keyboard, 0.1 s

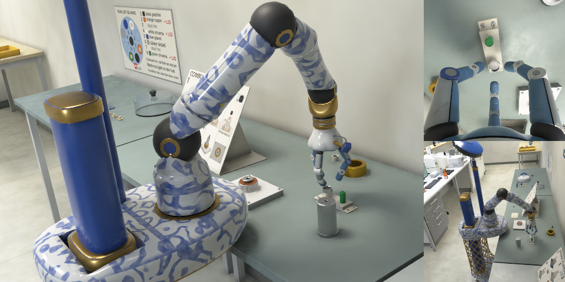R 244 640 1315, 1 100 0, -100 1 9, 42, tips 0 -29 147, 25 14 146, -25 14 146. Base. Camera 715, -4 35 93, 99 12 0

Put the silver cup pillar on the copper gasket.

> f4 w1
